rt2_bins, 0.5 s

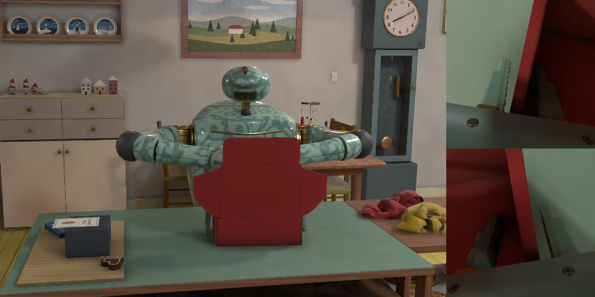R 589 -156 25, 41 -13 -90, -5 -99 12, 44. L 609 76 31, 44 12 -89, -8 -98 -18, 24. Base. Camera 2117 -384 545, -97 16 -18, 16 99 1

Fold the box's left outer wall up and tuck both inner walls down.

0 128 128 128 128 128 128 154 128 130 118 133 128 127 201 128 128 128
